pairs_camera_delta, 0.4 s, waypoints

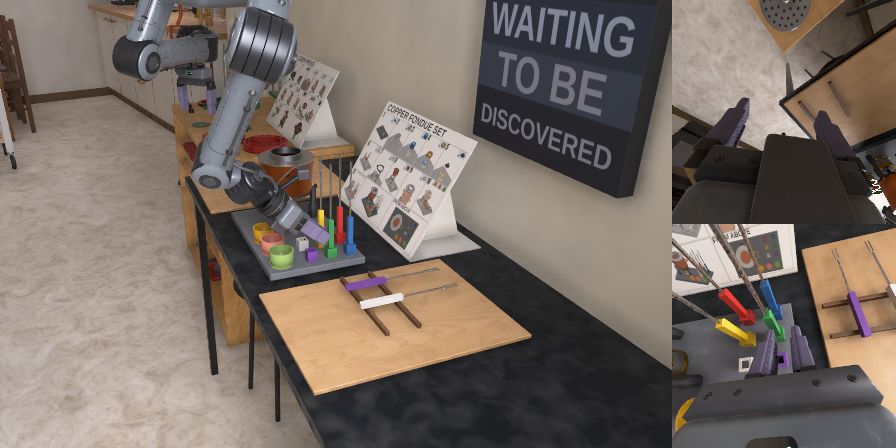R -33 22 1288, 69 49 54, 38 38 -84, 22. L -426 -359 1854, -1 91 41, 90 19 -40, 94. Base. Camera 633, 1 -91 -41

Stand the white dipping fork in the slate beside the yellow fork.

R: position x=+49 y=+19 z=-56 rotation rx=-11.1 ry=-11.7 rz=+24.4 | L: position x=+2 y=+1 z=+0 rotation rx=+0.0 ry=+0.0 rz=-0.1 | base forward=+0 left=+0 turn_left=+0.0
